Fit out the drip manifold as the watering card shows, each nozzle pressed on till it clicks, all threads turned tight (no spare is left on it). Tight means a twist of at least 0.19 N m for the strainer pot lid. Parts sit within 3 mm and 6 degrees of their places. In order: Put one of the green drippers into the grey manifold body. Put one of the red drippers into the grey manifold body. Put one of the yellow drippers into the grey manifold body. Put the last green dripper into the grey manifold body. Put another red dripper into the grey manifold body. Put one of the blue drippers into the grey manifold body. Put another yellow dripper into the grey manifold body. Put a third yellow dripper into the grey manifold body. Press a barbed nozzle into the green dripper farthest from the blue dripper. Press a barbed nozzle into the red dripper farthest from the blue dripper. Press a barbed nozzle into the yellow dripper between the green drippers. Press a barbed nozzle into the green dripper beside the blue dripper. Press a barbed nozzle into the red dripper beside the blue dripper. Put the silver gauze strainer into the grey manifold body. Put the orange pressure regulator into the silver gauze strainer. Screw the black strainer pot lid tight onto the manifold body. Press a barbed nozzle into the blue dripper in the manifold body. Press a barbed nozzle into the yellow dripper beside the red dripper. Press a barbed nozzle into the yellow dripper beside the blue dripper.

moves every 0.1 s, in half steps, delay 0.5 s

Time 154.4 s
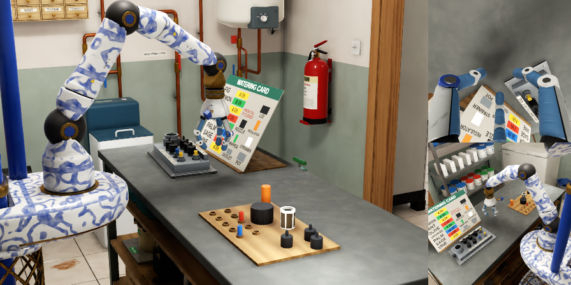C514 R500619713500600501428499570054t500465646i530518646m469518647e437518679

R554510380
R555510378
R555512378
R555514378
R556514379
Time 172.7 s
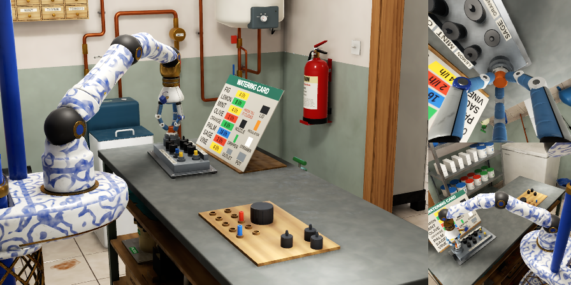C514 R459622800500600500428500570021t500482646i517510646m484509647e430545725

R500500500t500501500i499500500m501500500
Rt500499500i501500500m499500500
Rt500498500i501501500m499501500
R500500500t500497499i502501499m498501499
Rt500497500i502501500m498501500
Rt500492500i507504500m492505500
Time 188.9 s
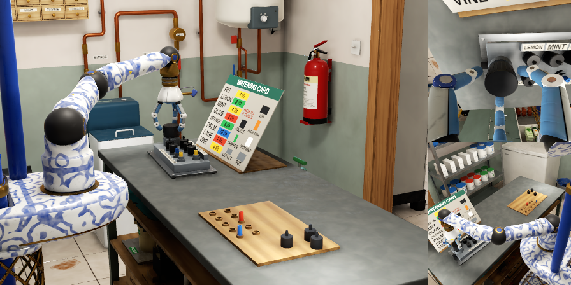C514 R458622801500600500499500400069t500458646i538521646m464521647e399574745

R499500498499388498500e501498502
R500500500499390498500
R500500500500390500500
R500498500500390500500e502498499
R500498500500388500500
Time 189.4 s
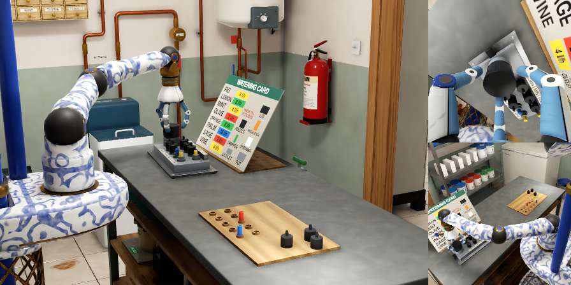C514 R458622801500600500585500447068t500458646i537521646m464521647e399572745

R500500500500390500500
R500500500502390499500e497496499
R499500498502388499500
R500500500499388498500e500498500
R500498500499390498500
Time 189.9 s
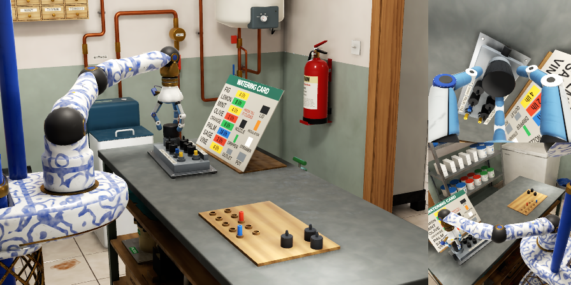C514 R458622800500600500589500545068t500458646i537521646m464521647e399571745

R500500500499388498500e503498501
R499500498500390500500
R500500500500390500500
R500498500500390500500e501496497
R500498500501390497500
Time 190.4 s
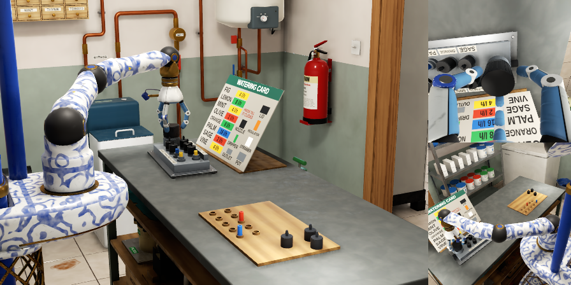C514 R458622800500600500518500598068t500458646i537521646m464521647e399570745

R500500500501390497500
R499500498500390500500e499494496
R499500498500388500500
R500500500499402498500e500496500
R500498500499434498500
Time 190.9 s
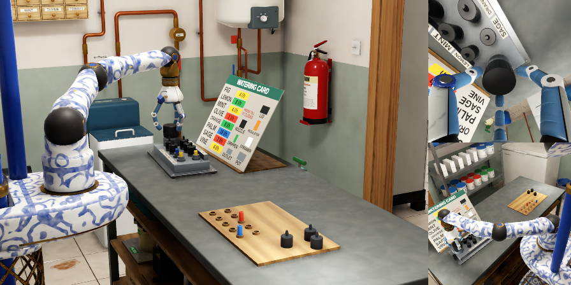C514 R458622800500600500419500559068t500458646i537521646m464521647e399568744

R500500500500462500500
R500498500500474500500
R501500497500476500500
R506504493500478500500e514458486
R503502497500476500500e529424469
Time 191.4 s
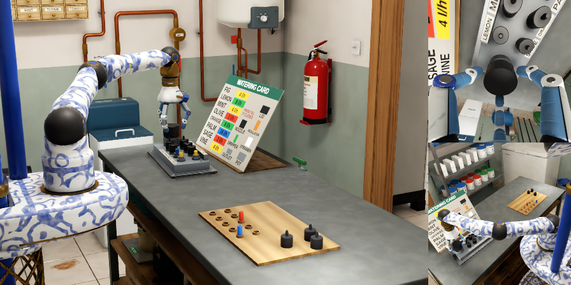C514 R458622800500600500405500469068t500458646i537521646m464521647e399567744

R496494501502474499500e534426467
R494494502500474500500e538444470
R498500501500470500500e552450467
R499502498500462500500e569452458
R497500499500456500500e582462453
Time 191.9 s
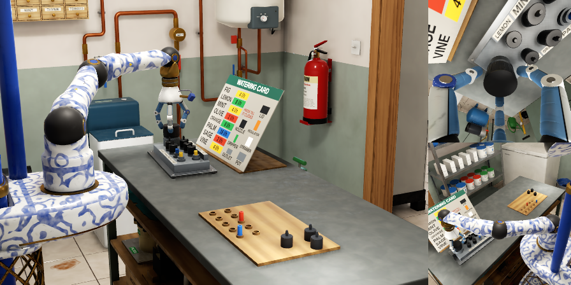C514 R459623800500600499414499449068t500458646i537521646m464521647e401563742

R496496501500454500500e588480455
R496498501500454500500e589496459
R499496503502466499500e564504471
hold
R494498502501496502500
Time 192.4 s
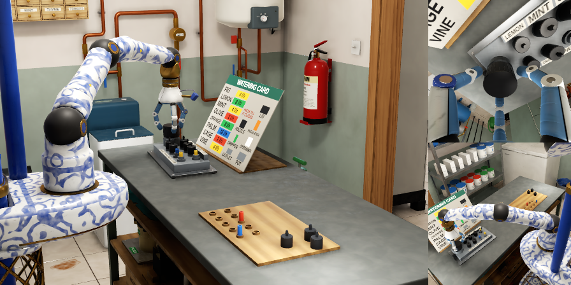C514 R458623800500600499435499424068t500458646i537521646m464521647e418546731

hold
Rt500501500i499500500m501499500
R500502500t500505500i496498500m505497500
hold
R500502500t500505500i496498500m505497500
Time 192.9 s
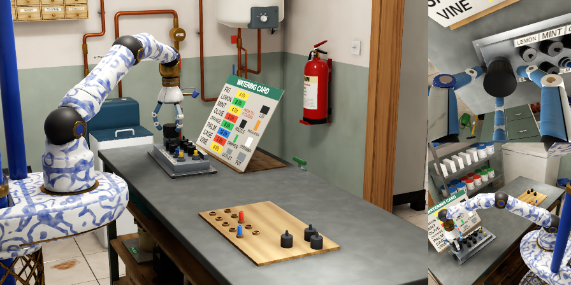C514 R458622800501600500458500409068t500458646i537521646m464521647e431546725

Rt500505500i496498500m505497500
Rt500505500i496498500m505497500
R499500498500502500500t500505500i501500500m501500500
R499500498500532500500t500501500i497498500m504498499
R500500500500572500500t500505498i492496498m508495497
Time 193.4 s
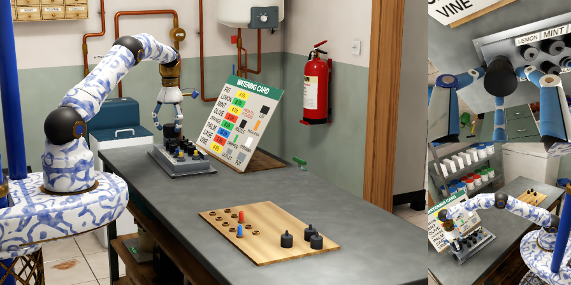C514 R458622801500600500458500409060t500462646i534520647m467519647e431546725

R500500500500598500500t500508498i487494497m512492496
R500500500498606501500t500509497i487494496
R500500500498608501500
R500500500500606500500
R499500498500606500500
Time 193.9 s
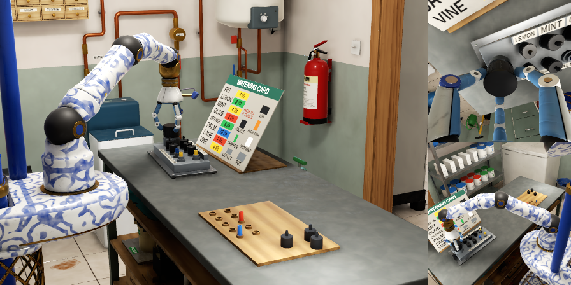C514 R458622800500600500437500422055t500465647i533518647m471518647e430545725

R499500498498606501500
R498500501498606501500
R498498501500606500500
R498498501500606500500
R500500500498606501500
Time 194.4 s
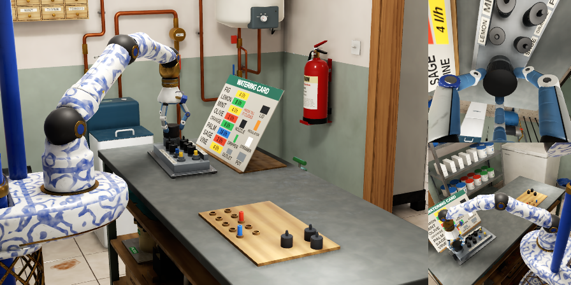C514 R458622800500600501400500509053t500465646i532518646m471517647e426545727

R498500501498606501500
R498498501500606500500e480500508
R498498501501606502500
R498498501501606502500
R498498501500606500500i490495498
